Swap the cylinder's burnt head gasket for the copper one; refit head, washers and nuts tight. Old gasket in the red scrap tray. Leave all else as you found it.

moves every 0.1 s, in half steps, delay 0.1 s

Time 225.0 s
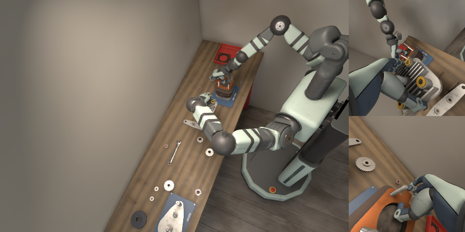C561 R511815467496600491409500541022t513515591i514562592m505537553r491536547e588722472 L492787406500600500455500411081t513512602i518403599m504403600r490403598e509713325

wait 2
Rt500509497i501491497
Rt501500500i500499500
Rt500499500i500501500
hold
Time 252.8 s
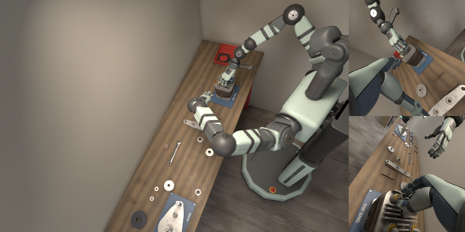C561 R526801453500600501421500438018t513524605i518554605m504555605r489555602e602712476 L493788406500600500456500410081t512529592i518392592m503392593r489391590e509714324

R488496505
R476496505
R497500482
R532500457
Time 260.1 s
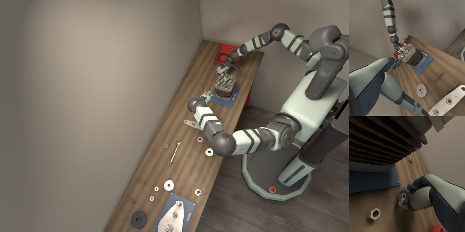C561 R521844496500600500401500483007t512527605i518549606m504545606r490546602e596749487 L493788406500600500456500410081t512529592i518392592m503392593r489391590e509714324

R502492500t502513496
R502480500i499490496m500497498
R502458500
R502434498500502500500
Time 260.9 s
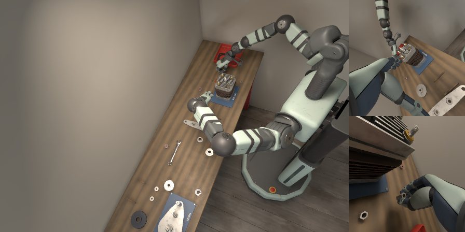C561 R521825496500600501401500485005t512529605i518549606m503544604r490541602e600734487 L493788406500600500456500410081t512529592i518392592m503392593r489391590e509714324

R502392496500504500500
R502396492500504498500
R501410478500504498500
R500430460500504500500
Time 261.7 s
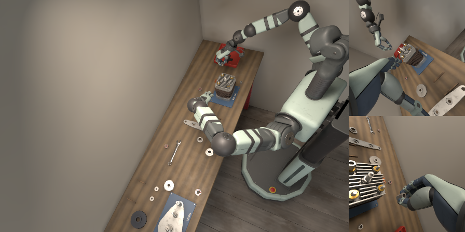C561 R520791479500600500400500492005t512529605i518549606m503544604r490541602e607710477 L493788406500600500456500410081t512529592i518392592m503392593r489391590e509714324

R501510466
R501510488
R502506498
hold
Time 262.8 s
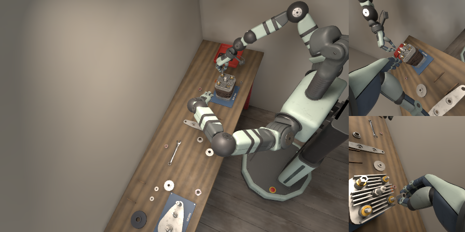C561 R519794473500600500400500493005t512530605i518549606m503545605r490541602e605710476 L493788406500600500456500410081t512529592i518392592m503392593r489391590e509714324

hold
Rt502508498i498490497m500499500
Rt502507498i498492497m501500500
R502502500t502506498m500501500
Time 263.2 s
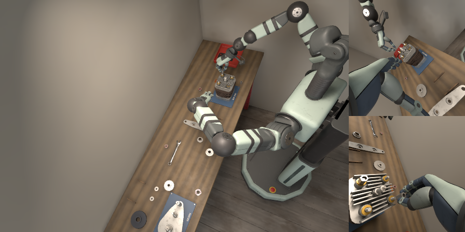C561 R519794473500600500400500493005t513530605i519549606m503544605r490541602e605710477 L493788406500600500456500410081t512529592i518392592m503392593r489391590e509714324

R500506500t502508498i499491497
R500512500t502510497e492516506
R498518500t502507498i500493498m500499500
R500520500
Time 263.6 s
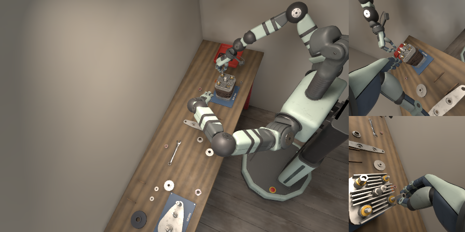C561 R519796473500600500400500493006t513529605i518549606m503545605r490541602e604712478 L493788406500600500456500410081t512529592i518392592m503392593r489391590e509714324

R500516500
R502514500t501507498
R504510500
hold
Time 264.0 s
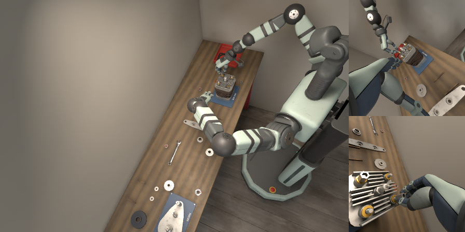C561 R518800474500600500400500493006t513528605i518549606m503545605r490541602e603714478 L493788406500600500456500410081t512529592i518392592m503392593r489391590e509714324

R502500500
Rt501508498
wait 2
Rt501504499i499497499
Rt500501500i500501500
Rt500499500m500501500r500501500
Ri500501500
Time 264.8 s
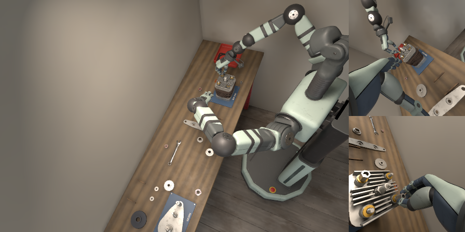C561 R518800474500600500400500493008t513526605i518549606m503545605r490541602e603714478 L493788406500600500456500410081t512529592i518392592m503392593r489391590e509714324

Rt500499500i500501500m500502500r500502500
Ri500502500m500502500r500502500
Rt500496499i500505500m500506500r500506500
Rt500495499i500506499m500508500r500509500
Rt500497499i500504499
Rt500501500i500501500r500508500
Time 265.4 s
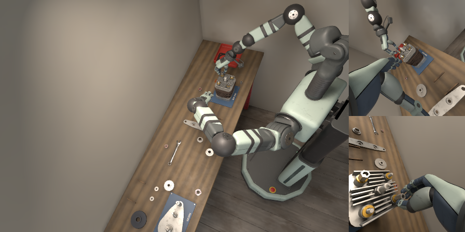C561 R518800474500600500400500493017t513523605i518554606m503551605r490547602e603714478 L493788406500600500456500410081t512529592i518392592m503392593r489391590e509714324

hold
Rm500501500
hold
hold
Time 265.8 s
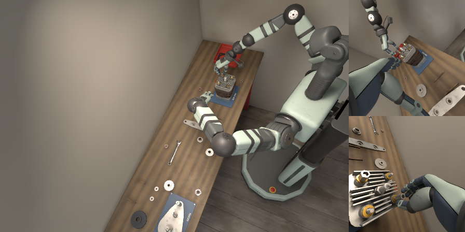C561 R518800474500600500400500493019t513523605i518555606m503554605r490555602e603714478 L493788406500600500456500410081t512529592i518392592m503392593r489391590e509714324

R497500480
R496500460
R516498447
R536498454
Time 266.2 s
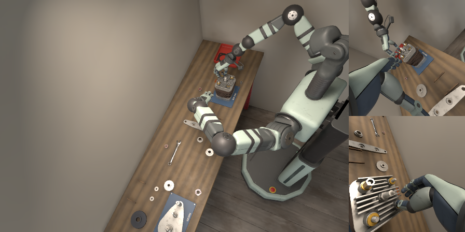C561 R517800468500600500400500493019t513523605i518555606m503555605r490555602e601714477 L493788406500600500456500410081t512529592i518392592m503392593r489391590e509714324

R532498497
R514498543
R501500566
R493502574
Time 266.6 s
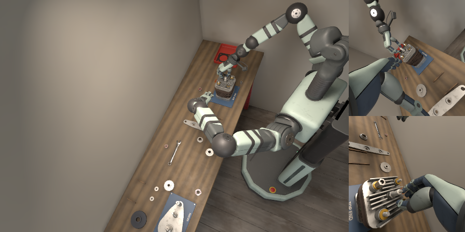C561 R521800470500600500400500492021t513523605i518555606m504558606r490558602e605712478 L493788405500600500456500410081t512529592i518392592m503392593r489391590e509714324

R482504551r499497500
R471502519500502500500i499498499
R479498471i499498499m500499500
R499498436
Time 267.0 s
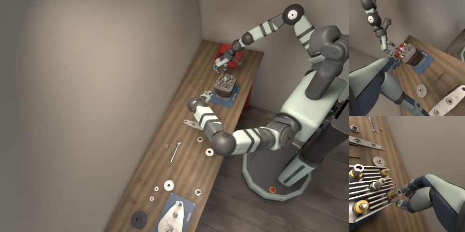C561 R517800476500600500400500493019t513523605i518555606m503555605r489555602e602715478 L493788407500600500456500410081t512529592i518392592m503392593r489391590e509714325

R525498429e500486492
R539498440t504504499e514486499
R532498497e518496509
R514500545t500501500
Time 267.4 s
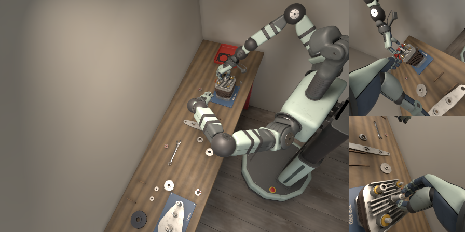C561 R521800464500600500400500493018t513524604i517554605m503555605r489555602e603712476 L493788405500600500456500410081t512529592i518392592m503392593r489391590e509714324

R499500566
R495502572
R482502549r500498499
R471502521
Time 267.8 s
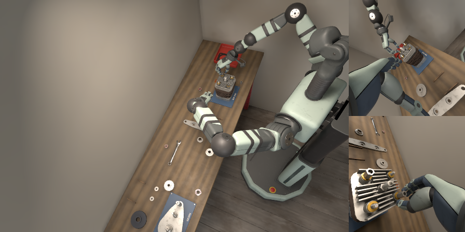C561 R520800475500600500400500493020t513524605i518557606m503556605r489555602e605714479 L493788406500600500456500410081t512529592i518392592m503392593r489391590e509714324

R479500471
R499500436
R525496429
R541496438t506504500
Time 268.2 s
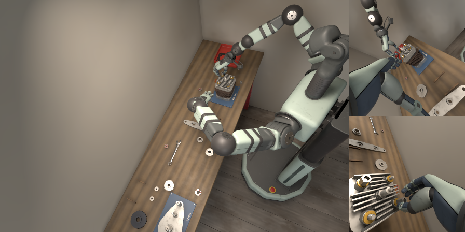C561 R518801467500600500400500493019t511523605i517554605m503555605r489555602e601713476 L493788406500600500456500410081t512529592i518392592m503392593r489391590e509714324

R532498495t502501500
R512500546
R501502568
R495502572
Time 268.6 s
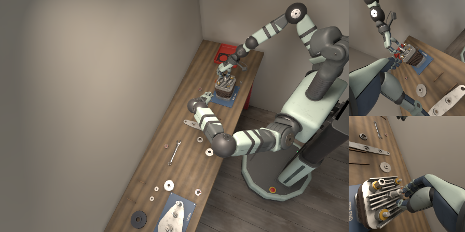C561 R521800469500600500400500492018t513524605i517554605m503555605r490559603e604712477 L493788405500600500456500410081t512529592i518392592m503392593r489391590e509714324

R482502551
R471500519
R479498469e473508489
R499500434
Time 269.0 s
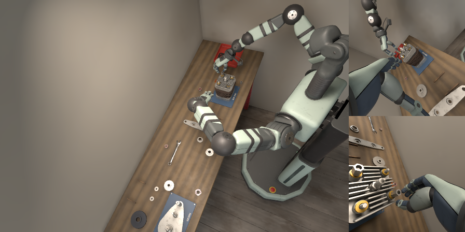C561 R517801476500600500400500493018t513524605i518555605m503555605r489555602e602715479 L493788407500600500456500410081t512529592i518392592m503392593r489391590e509714325

R525500429
R541498440t504504499
R532498495
R512498546
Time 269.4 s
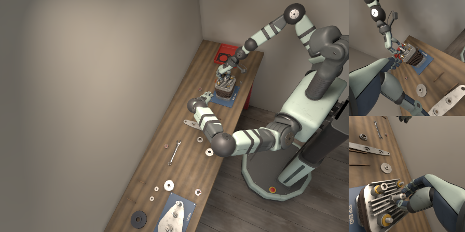C561 R522801463500600500400500493018t513524604i517554605m503555605r489555602e602712476 L493788406500600500456500410081t512529592i518392592m503392593r489391590e509714324

R499500568
R495502574
R482502549
R471502519
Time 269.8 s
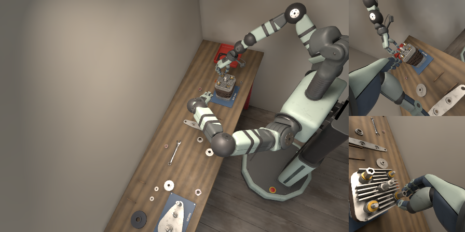C561 R519801477500600500400500493018t513524604i518556606m503555605r489555602e604715480 L493788406500600500456500410081t512529592i518392592m503392593r489391590e508714325

R479500471
R499498436
R525496429
R541496438e514486497
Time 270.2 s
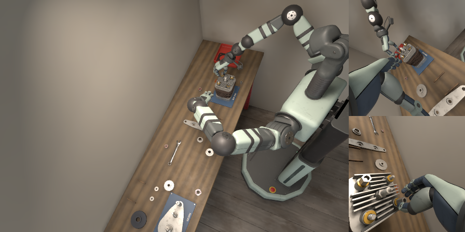C561 R517801469500600500400500493020t510522604i517554605m503555605r489555602e601714477 L493788406500600500456500410081t512529592i518392592m503392593r489391590e509714324

R534498495e519500511
R514500543e515512519
R499500568
R493504574
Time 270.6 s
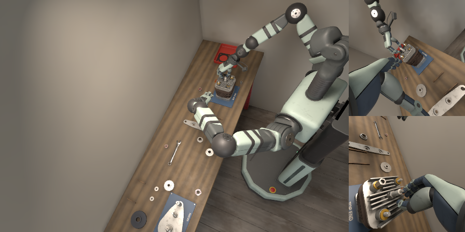C561 R521801468499600500400499492018t513524604i517554605m503555605r490560603e604713478 L493788405500600500456500410081t512529592i518392592m503392593r489391590e509714324

R482504551
R471500519
R479498471
R499498434
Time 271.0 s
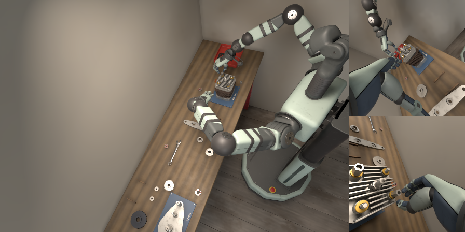C561 R517801477500600500400500493018t513524604i518555605m503555605r489555602e602716479 L493788407500600500456500410081t512529592i518392592m503392593r489391590e509714325

R525498427
R541498438
R532498495
R512498546
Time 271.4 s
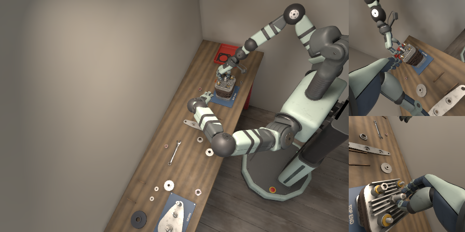C561 R522801463500600500400500493018t512524604i517554605m503555605r489555602e602712476 L493788406500600500456500410081t512529592i518392592m503392593r489391590e509714324

R499500568
R495504572
R482504549
R473500519
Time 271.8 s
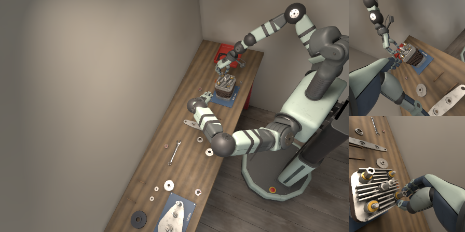C561 R520801475500600500400500493020t513524604i518557606m503555605r489555602e605714479 L493788406500600500456500410081t512529592i518392592m503392593r489391590e509714324

R481498471
R499498436e483496485
R525498429e500488490
R539498440t505503500e512484497
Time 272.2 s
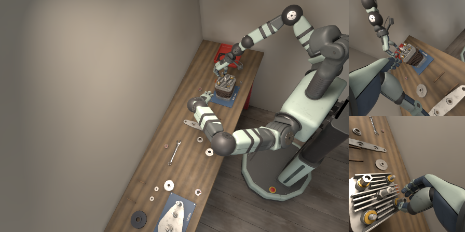C561 R517801469500600500400500493020t510522604i517554605m503555605r489555602e601715477 L493788406500600500456500410081t512529592i518392592m503392593r489391590e509714324

R532498495t501501500e516496509
R512498544
R501500566
R495502576
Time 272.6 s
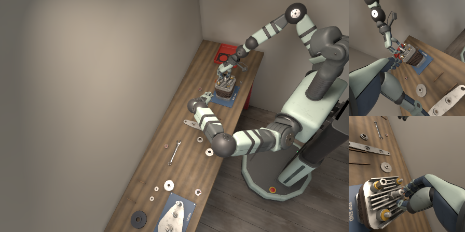C561 R521801468499600500400499492018t513524604i517554605m503555605r490559603e604713478 L493788405500600500456500410081t512529592i518392592m503392593r489391590e509714324

R490504554
R487500525
R491498488
R499496470
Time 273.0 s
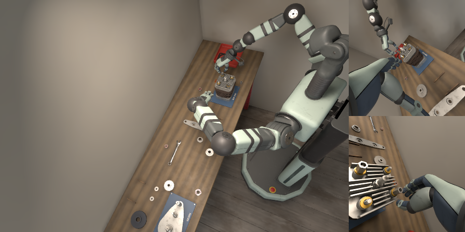C561 R519802477500600500400500493018t513524604i518555605m503555605r489555602e604715480 L493788407500600500456500410081t512529592i518392592m503392593r489391590e508714325

R503498476
R504498490
hold
hold
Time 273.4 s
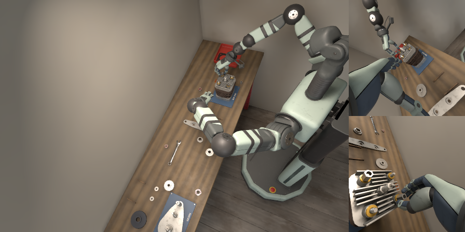C561 R519801473500600500400500493018t513524604i517554605m503555605r489555602e603715479 L493788406500600500456500410081t512529592i518392592m503392593r489391590e509714324

R493500516
R483500523
R489500486
R504498446
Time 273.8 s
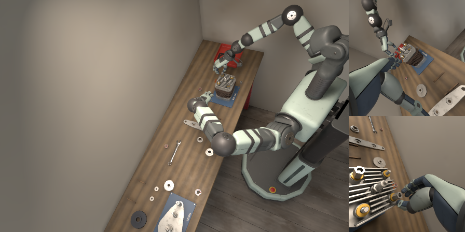C561 R516802475500600500400500493019t511523604i517554605m503555605r489555602e601716478 L493788406500600500456500410081t512529592i518392592m503392593r489391590e509714324

R527496429
R541496440t505505500
R532498495t502502500
R512498544
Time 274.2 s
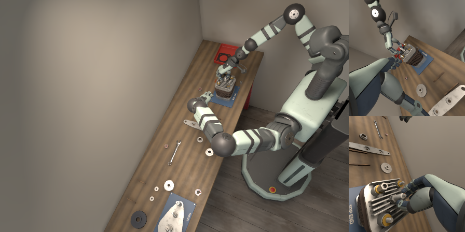C561 R522801464500600500400500493018t513524604i517554605m503555605r489555602e602712476 L493788406500600500456500410081t512529592i518392592m503392593r489391590e509714324

R499500568
R497504572
R492502550
R487500525e488516503
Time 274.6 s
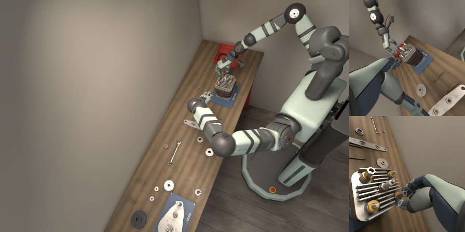C561 R520802477500600500400500493019t513524604i518556606m503555605r489555602e604715480 L493788406500600500456500410081t512529592i518392592m503392593r489391590e508714325

R491498488t499500500e488510499
R501498470
R503496476
hold
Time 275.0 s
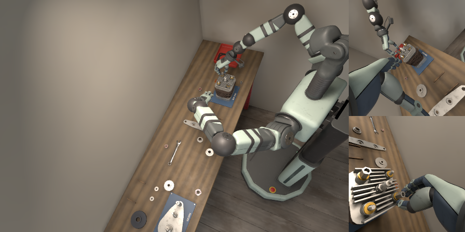C561 R519801474500600500400500493018t512524604i517554605m503555605r489555602e603715479 L493788406500600500456500410081t512529592i518392592m503392593r489391590e509714324

R502500500
hold
R504498500t500498500i500502500m500502500r500502500
R504490500t500494500i500506500m500505500r500505500
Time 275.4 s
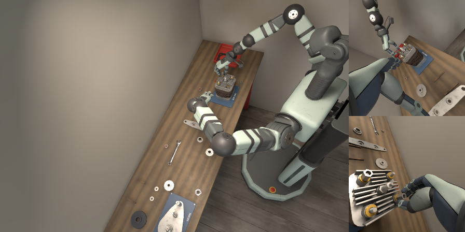C561 R519801473500600500400500493018t512524604i517554605m503555605r489555602e603715479 L493788406500600500456500410081t512529592i518392592m503392593r489391590e509714324

R504480500t500491500i500509500m500509500r500508500
R506466504r500507500
R513458511
R529464529
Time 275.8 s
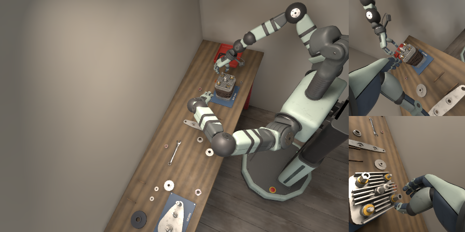C561 R519796474500600500400500493034t512516604i518563605m503563605r489563602e605713478 L493788406500600500456500410081t512529592i518392592m503392593r489391590e509714324

R546478544500498500500
R554500554
R557520558500498500500
R544544546500498500500
